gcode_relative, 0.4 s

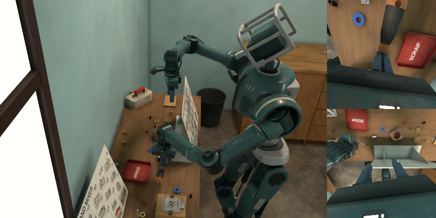R 430 -141 371, 0 -1 -100, 4 -100 1, 56. L 477 35 83, 1 3 -100, 94 -35 0, 5. Base. Camera 625 1278 1275, -9 -82 -56, -99 10 2

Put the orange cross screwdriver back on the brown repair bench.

T2 G91 G1 X0.5 Y-0.3 Z-40.8 A-1.9 B0.5 C7.8 S0.0
